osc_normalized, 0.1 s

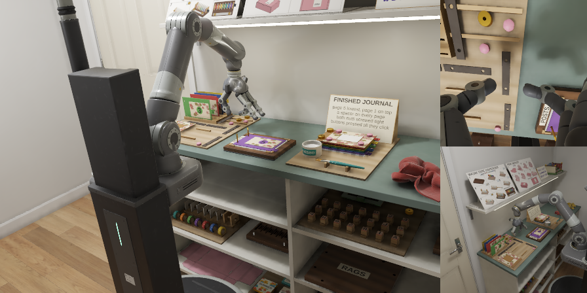R 645 118 905, 0 6 -100, 1 -100 -6, 44, tips 0 -42 168, 30 123 159, 0 25 160, -30 124 157. Base. Camera -722 -909 1435, 71 60 -37, 61 -79 -11

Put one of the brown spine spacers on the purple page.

[0.023, 0.035, -0.072, -0.020, 0.008, -0.001, 0.60, 0.000, 0.016, -0.005, 0.000, 0.000, 0.000, 0.000, 0.000, 0.000, 0.000, 0.000, 0.000, 0.000, 0.000, 0.000]
